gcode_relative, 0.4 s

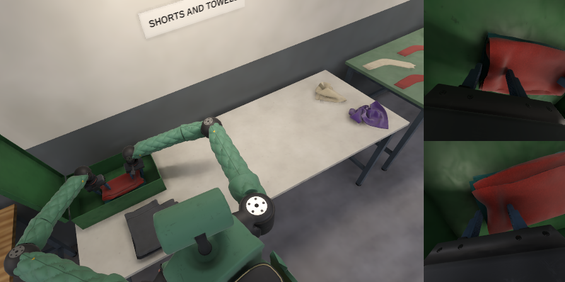R 868 26 50, 3 13 -99, 19 97 14, 54. L 907 237 50, -3 -13 -99, -19 -97 14, 54. Base. Camera -203 72 1317, 57 -34 -75, -61 -79 -11

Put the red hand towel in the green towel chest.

T1 G91 G1 X-1.4 Y-3.2 Z60.9 A-2.9 B0.8 C0.0 S54.2
T2 G91 G1 X0.2 Y3.6 Z60.9 A3.0 B-0.8 C0.0 S53.8
